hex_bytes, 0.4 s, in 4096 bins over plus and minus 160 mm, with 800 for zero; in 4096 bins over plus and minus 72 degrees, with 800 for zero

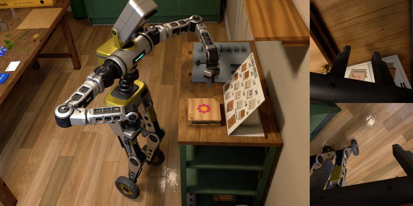R -175 1128 975, 0 100 0, -54 0 -84, 110. L 253 1153 1440, 1 100 0, 59 0 81, 40. Base. Camera 1253, -5 67 74, 100 8 0

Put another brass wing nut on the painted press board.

800800800800800800000B0CB5485D8088034CAA2F800800800
